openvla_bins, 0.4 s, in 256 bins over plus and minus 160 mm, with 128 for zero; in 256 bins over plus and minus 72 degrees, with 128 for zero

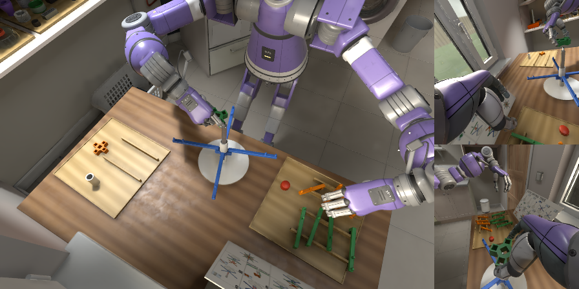R -1 -86 768, 49 20 85, 47 76 -45, 40, tips 15 8 124, 15 82 125, 7 45 62, -10 42 56. L 298 131 617, -16 32 93, 96 -19 22, 45, tips 15 -17 124, 21 -77 125, 4 -77 125, -12 -78 122. Base. Camera 918, -1 -51 -86

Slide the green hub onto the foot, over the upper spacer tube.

142 132 127 128 126 123 65 128 128 128 128 128 128 128 128 128 128 128 128 128 128 128 128 128 128 120 128 128 128 128 128 128 128 128 128 128 128 128 128 128 128
